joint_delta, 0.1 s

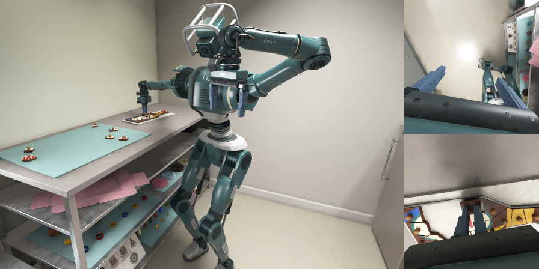R joints 108 124 -103 60 -99 87 6, 19 -771 907, 0 0 -100, -93 -36 0, 11. L joints 9 120 11 114 126 -95 27, 318 375 1180, 0 0 -100, 0 -100 0, 110. Torso joints 414. Base. Camera 837 860 1335, -62 -71 -32, -76 65 3

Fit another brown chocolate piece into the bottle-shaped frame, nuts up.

R502500496499500497500498 B500500500
